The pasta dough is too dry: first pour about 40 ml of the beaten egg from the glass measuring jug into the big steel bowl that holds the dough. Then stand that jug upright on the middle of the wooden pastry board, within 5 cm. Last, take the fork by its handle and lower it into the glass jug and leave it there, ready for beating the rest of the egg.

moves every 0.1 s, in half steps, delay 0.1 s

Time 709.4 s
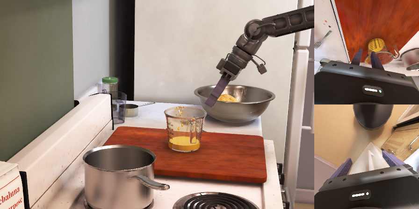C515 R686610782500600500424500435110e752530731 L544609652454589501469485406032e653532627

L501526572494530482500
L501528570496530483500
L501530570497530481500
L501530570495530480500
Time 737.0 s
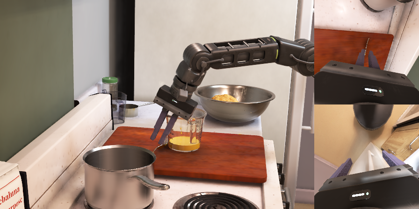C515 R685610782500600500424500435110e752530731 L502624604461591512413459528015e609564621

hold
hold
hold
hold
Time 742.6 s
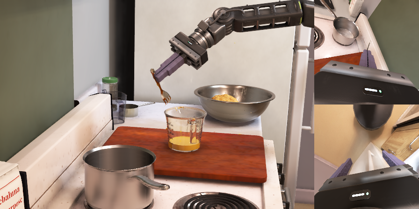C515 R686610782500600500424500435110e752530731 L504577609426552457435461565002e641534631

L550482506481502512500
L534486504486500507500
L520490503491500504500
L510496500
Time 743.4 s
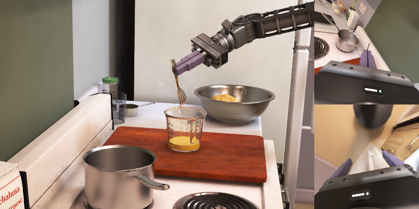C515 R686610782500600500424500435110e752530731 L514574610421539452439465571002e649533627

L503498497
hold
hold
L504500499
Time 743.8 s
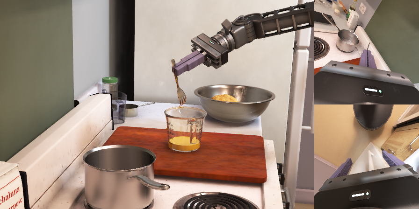C515 R686610782500600500424500435110e752530731 L514574610421539452439465571002e649533627

hold
hold
hold
hold
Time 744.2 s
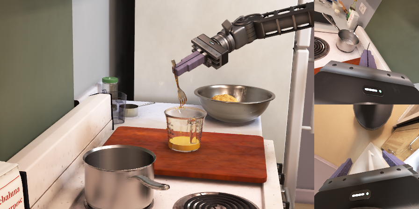C515 R686610782500600500424500435110e752530731 L514574610421539452439465571002e649533627

hold
hold
hold
hold
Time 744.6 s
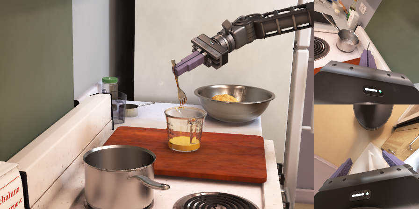C515 R686610782500600500424500435110e752530731 L514574610421539452439465571002e649533627

hold
hold
hold
hold
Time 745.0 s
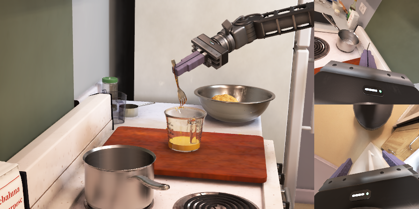C515 R686610782500600500424500435110e752530731 L514574610421539452439465571002e649533627

hold
hold
hold
hold
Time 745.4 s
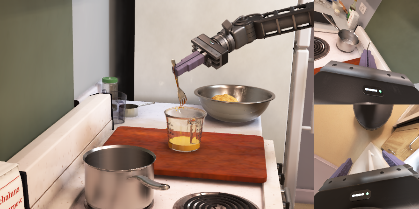C515 R686610782500600500424500435110e752530731 L514574610421539452439465571002e649533627

hold
hold
hold
hold
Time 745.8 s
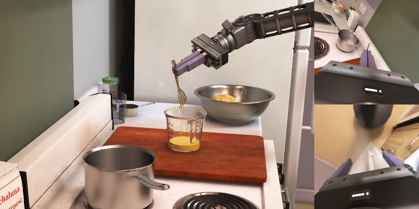C515 R686610782500600500424500435110e752530731 L514574610421539452439465571002e649533627

hold
hold
hold
hold
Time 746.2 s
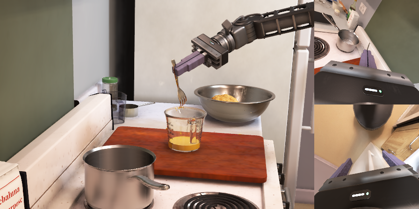C515 R686610782500600500424500435110e752530731 L514574610421539452439465571002e649533627

hold
hold
hold
hold
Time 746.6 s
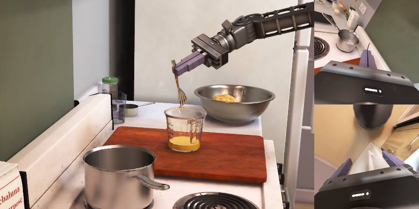C515 R686610782500600500424500435110e752530731 L514574610421539452439465571002e649533627

hold
hold
hold
hold
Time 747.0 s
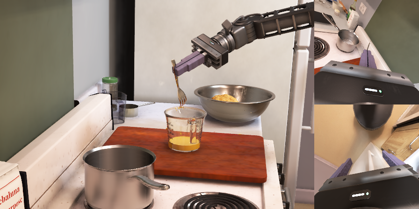C515 R686610782500600500424500435110e752530731 L514574610421539452439465571002e649533627

hold
hold
hold
hold
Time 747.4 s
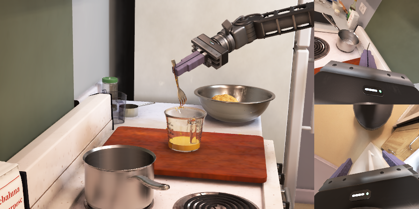C515 R686610782500600500424500435110e752530731 L514574610421539452439465571002e649533627

hold
hold
hold
L504504501
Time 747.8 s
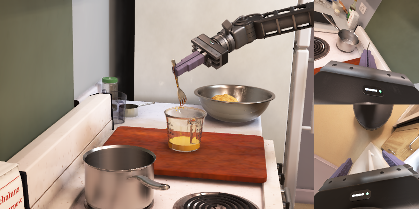C515 R686610782500600500424500435110e752530731 L514574610421539452439465571002e649533627

L505514505
L508528508500502500500
L509542513
L511552513500502502500
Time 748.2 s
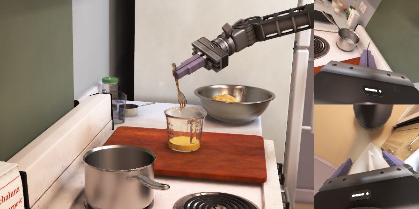C515 R686610782500600500424500435110e752530731 L515579611421539453440465572002e649533627

L513558515
L515560516500502502500
L512560517
L511552515500502500500
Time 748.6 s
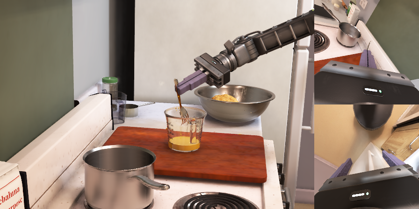C515 R686610782500600500424500435110e752530731 L517592615420538454441465573002e646533628

L510544511
L509532506500502498500
L507524506
L505520503
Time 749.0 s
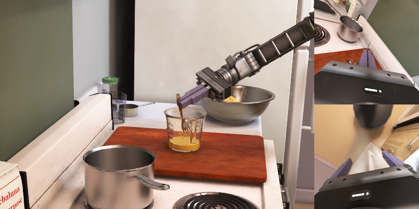C515 R685610782500600500424500435110e752530731 L518601617419538455442465574002e644534629

L503518503502500500500
L503512503
L504506501
hold
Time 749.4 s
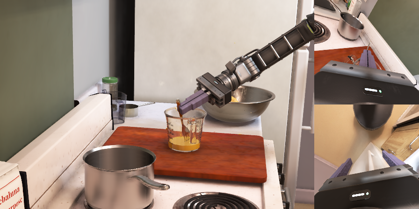C515 R685610782500600500424500435110e752530731 L518605618419538455442465573002e643534630

hold
hold
hold
hold
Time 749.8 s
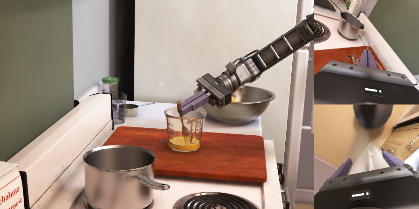C515 R686610782500600500424500435110e752530731 L519605618419539455442465573002e643534630

hold
hold
hold
hold
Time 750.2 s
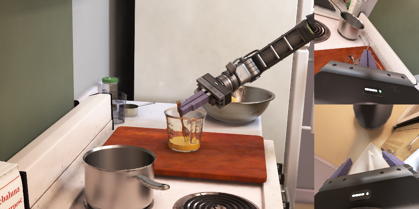C515 R686610782500600500424500435110e752530731 L519605618419539455442465573002e643534630

hold
hold
hold
hold
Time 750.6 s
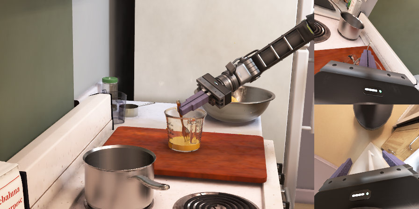C515 R686610782500600500424500435110e752530731 L519605618419538455442465573002e643534630

hold
hold
hold
hold
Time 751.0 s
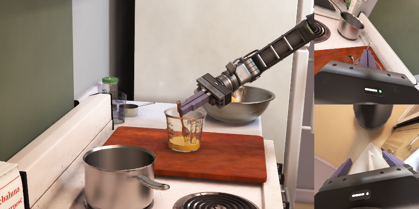C515 R686610782500600500424500435110e752530731 L519605618419539455442465573002e643534630

hold
hold
hold
hold
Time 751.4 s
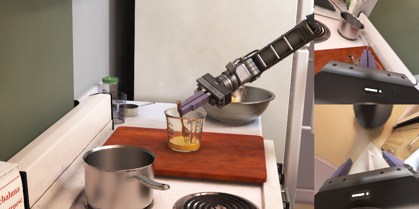C515 R686610782500600500424500435110e752530731 L519605618419539455442465573002e643534630

hold
hold
hold
hold
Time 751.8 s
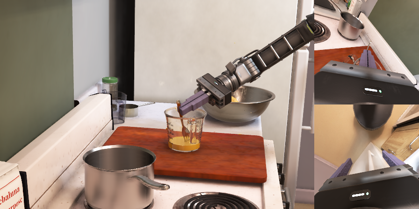C515 R686610782500600500424500435110e752530731 L519605618419539455442465573002e643534630

hold
hold
hold
hold
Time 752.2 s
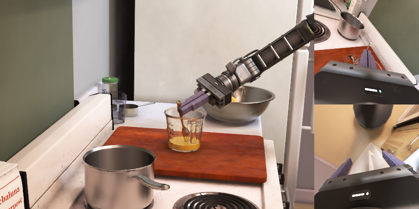C515 R686610782500600500424500435110e752530731 L519605618419539455442465573002e643534630

hold
hold
hold
hold
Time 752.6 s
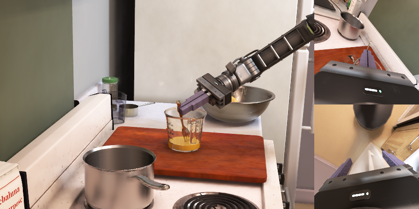C515 R686610782500600500424500435110e752530731 L519605618419539455442465573002e643534630

hold
hold
hold
L502498500500500500516
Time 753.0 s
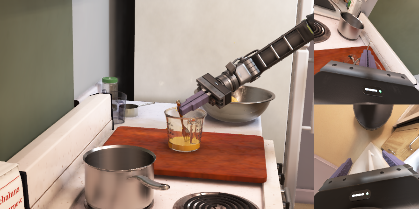C515 R686610782500600500424500435110e752530731 L519605618419539455442464573002e643534630

hold
hold
hold
hold
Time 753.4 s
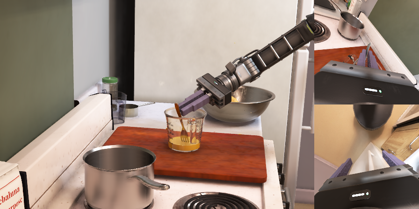C515 R686610782500600500424500435110e752530731 L519605618419539455442465573018e643534630

hold
hold
hold
hold
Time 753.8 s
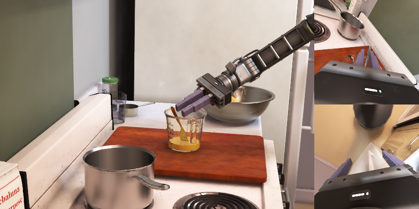C515 R686610782500600500424500435110e752530731 L519605618419539455442465573018e643534630

hold
hold
L508494502
L513490505
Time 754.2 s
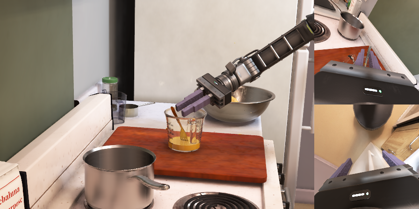C515 R686610782500600500424500435110e752530731 L519605618419539455442465573018e643534630

L524482510
L533474516
L540458520
L544446523500500500532
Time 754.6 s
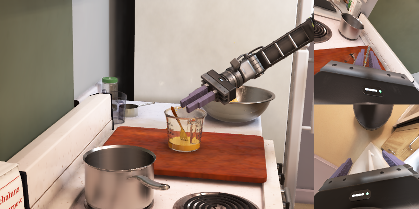C515 R686610782500600500424500435110e752530731 L524601621419539455442465573018e650532627

L544440523
L542440521
L537448517
L529460515
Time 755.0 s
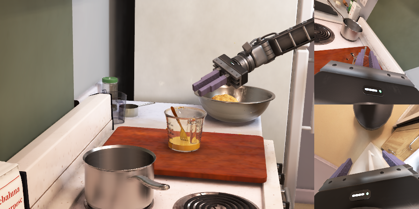C515 R686610782500600500424500435110e752530731 L533588626419538455442464574020e660532621

L518472509
L511482507
L506490501
hold
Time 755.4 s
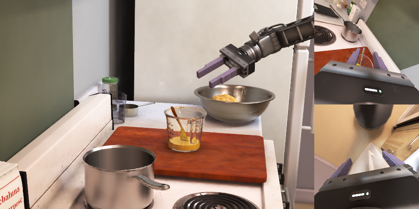C515 R686610782500600500424500435110e752530731 L537583628419539455442465574050e663532620

hold
L502498500
hold
hold
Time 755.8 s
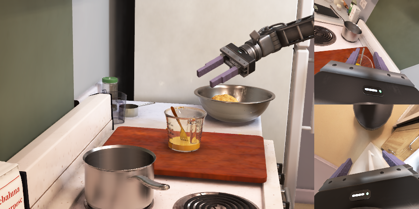C515 R686610782500600500424500435110e752530731 L537583628419539455442465573050e663532620

L502498500
hold
hold
hold
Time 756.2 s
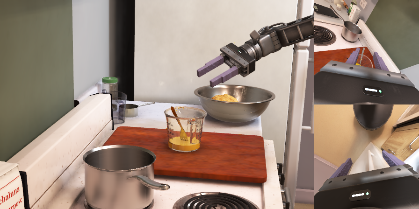C515 R686610782500600500424500435110e752530731 L537583628419539455442465573050e663532620

hold
hold
hold
hold
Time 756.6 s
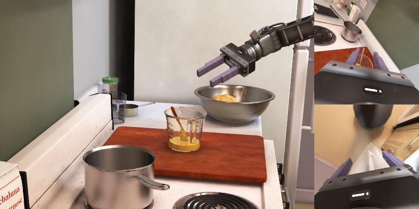C515 R686610782500600500424500435110e752530731 L537583628419539455442465573050e663532620

hold
hold
hold
hold
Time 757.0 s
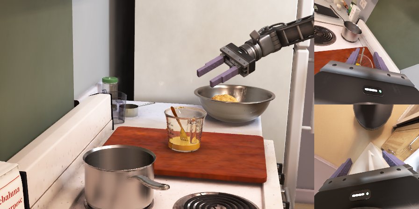C515 R686610782500600500424500435110e752530731 L537583628419539455442465573050e663532620

hold
hold
hold
hold
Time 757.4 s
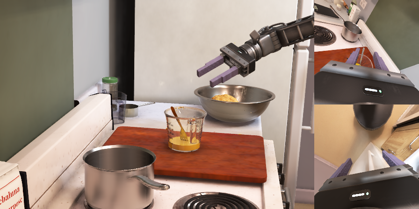C515 R686610782500600500424500435110e752530731 L537583628419539455442465573050e663532620

hold
hold
hold
hold
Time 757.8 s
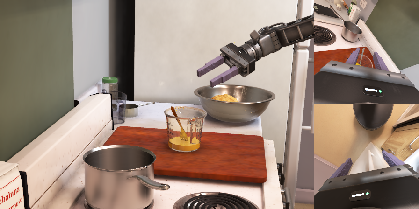C515 R686610782500600500424500435110e752530731 L537583628419539455442465573050e663532620

done
